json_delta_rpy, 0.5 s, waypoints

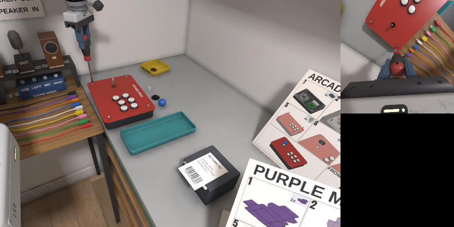R 430 497 228, 0 1 -100, -68 -73 -1, 31. Base. Camera 319 -346 554, 40 66 -63, 88 -48 6

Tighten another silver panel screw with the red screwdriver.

{"arm": {"position": {"x": 0.2, "y": -0.4, "z": -7.5}, "rotation": {"roll": -0.1, "pitch": 0.0, "yaw": 7.0}, "grip": 0.20}, "base": {"forward": -0.2, "left": 0.0, "turn_left": 0.0}}
